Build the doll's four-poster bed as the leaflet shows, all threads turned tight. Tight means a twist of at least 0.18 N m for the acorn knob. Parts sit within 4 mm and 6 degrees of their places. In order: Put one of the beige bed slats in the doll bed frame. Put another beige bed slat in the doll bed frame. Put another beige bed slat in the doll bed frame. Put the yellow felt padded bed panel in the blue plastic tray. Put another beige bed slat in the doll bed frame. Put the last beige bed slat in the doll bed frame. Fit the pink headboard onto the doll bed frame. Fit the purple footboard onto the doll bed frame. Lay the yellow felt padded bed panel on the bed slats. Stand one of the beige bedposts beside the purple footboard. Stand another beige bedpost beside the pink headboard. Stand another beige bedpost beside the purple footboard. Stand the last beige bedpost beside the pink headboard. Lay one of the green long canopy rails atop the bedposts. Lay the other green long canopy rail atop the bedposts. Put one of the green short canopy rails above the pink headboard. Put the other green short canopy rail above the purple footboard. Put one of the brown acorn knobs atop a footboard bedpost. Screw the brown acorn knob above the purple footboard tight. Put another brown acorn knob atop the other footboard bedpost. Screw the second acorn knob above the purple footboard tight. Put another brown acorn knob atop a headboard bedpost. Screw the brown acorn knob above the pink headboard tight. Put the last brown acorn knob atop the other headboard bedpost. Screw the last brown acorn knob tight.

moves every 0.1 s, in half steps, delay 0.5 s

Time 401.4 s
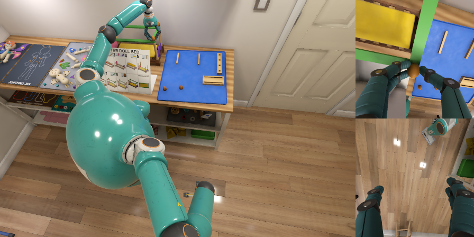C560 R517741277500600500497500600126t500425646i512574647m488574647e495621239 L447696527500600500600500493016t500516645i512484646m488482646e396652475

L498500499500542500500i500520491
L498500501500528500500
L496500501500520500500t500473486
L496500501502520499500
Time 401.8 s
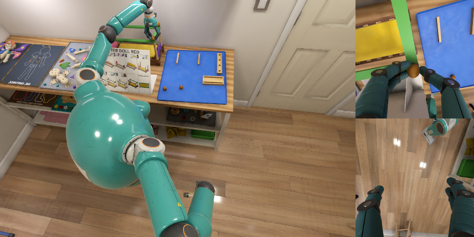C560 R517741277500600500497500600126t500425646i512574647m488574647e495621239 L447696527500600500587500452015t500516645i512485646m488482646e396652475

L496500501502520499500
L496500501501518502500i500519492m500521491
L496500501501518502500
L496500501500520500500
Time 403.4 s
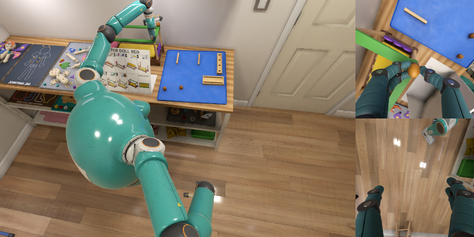C560 R517741277500600500497500600126t500425646i512574647m488574647e495621239 L447696526500600500524500403015t500517645i512485646m488485645e394651475

hold
Lt500485494i500511496m500510496
L498498501t500497499i500502499m500502499
L498496501t500501500i500499500m500499500
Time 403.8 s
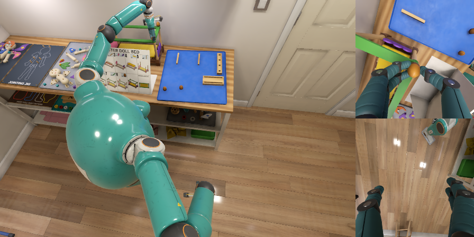C560 R517741277500600500497500600126t500425646i512574647m488574647e495621239 L447696526500600500524500403015t500517645i512485646m488484645e394651475

L500492500t500502500i500498500m500498500
L499468498500498500500t500503500i500497500m500497500
L503444495500494500500t500505500i500493500m500494500
L509444489500486500500t500506500i500493500
L521460479500476500500
L530486466500458500500m500497500
L538510451500442500500
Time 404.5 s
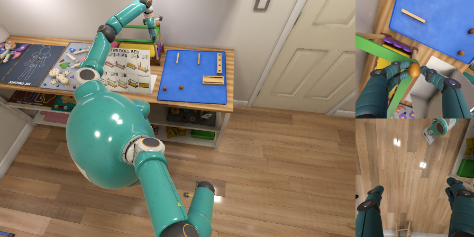C560 R517741277500600500497500600126t500425646i512574647m488574647e495621239 L447694526500600500525500403021t500520645i512482646m488482646e395650475

L539530440498432501500
L539538434498426501500
L536546433498424501500
L532550432499424498500
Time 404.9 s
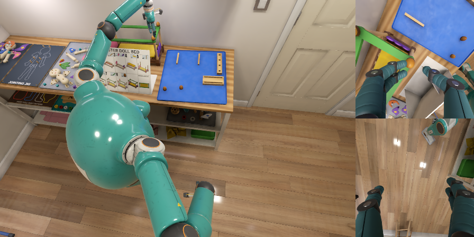C560 R517741277500600500497500600126t500425646i512574647m488574647e495621239 L452685520500600501548500413033t500526645i512475646m488476646e397646474

L527552429499422498500
L523554429498422499500
L518554428498422501500
L512554428498422501500
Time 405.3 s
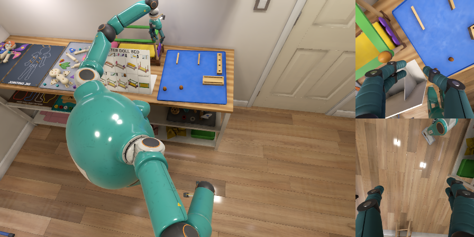C560 R517741277500600500497500600126t500425646i512574647m488574647e495621239 L460694506499600500587501450034t500526645i512475646m488475646e395652475

L507552427498422499500
L503550426498424499500
L496546424498424501500
L492544425498424501500
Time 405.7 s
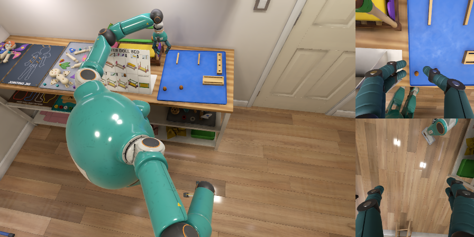C560 R517741277500600500497500600126t500425646i512574647m488574647e495621239 L465705493500600500600500498034t500526645i512475646m488475646e393658475

L490548430500430500500
L490556438498438501500
L493574454498452501500
L495590468498468501500
